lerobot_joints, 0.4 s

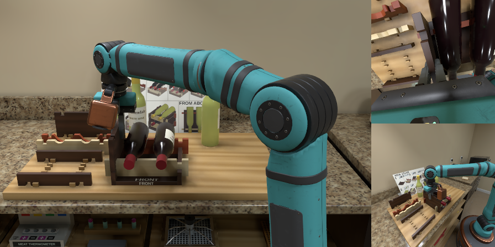R joints -33 3 90 0 86 -136, 585 344 1024, 1 0 -100, -19 -98 0, 12. Camera -463 342 1450, 92 -17 -36, -19 -98 0
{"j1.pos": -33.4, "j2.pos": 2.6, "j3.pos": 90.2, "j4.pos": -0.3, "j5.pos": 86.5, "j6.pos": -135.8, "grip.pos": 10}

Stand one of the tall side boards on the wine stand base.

{"j1.pos": -33.3, "j2.pos": 2.8, "j3.pos": 89.9, "j4.pos": -0.1, "j5.pos": 87.1, "j6.pos": -135.9, "grip.pos": 21}
